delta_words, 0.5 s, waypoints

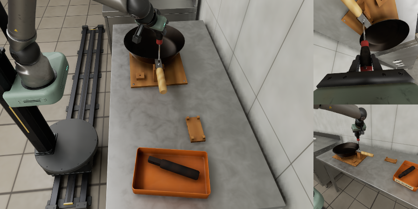R 13 518 844, 32 75 58, -88 0 48, 33. Base. Camera 801, 0 76 65, 100 0 0

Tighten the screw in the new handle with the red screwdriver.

R left 1 down 7 away 1 tipaway 0 close 10 B500500500
